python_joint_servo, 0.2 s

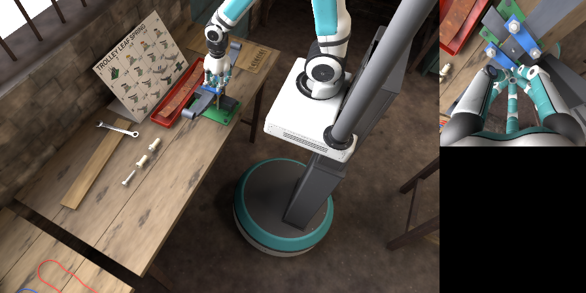R joints -6 12 135 0 33 -165, 426 38 1046, 0 0 -100, -99 16 0, 13, tips 0 -14 146, 14 -5 146, 9 12 146, -9 12 145, -13 -4 146. Torso joints 811. Base. Camera 34 795 1923, 24 -47 -85, -89 -45 0
arm.servo_j([-0.100, 0.211, 2.353, 0.000, 0.572, -2.883])
arm.gripper.move(0.013)
arm.move_thumb(0.000, -0.014, 0.146)
arm.move_index(0.014, -0.005, 0.146)
arm.move_middle(0.009, 0.012, 0.146)
arm.move_ring(-0.009, 0.012, 0.145)
arm.move_little(-0.013, -0.004, 0.146)
torso.move(0.811)
base.move(0.000, 0.000, 0.000)

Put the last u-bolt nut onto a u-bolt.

arm.servo_j([-0.102, 0.221, 2.357, 0.000, 0.559, -2.882])
arm.gripper.move(0.000)
arm.move_thumb(0.000, -0.006, 0.141)
arm.move_index(0.001, 0.002, 0.138)
arm.move_middle(0.000, -0.001, 0.137)
arm.move_ring(0.000, 0.002, 0.138)
arm.move_little(-0.001, 0.000, 0.138)
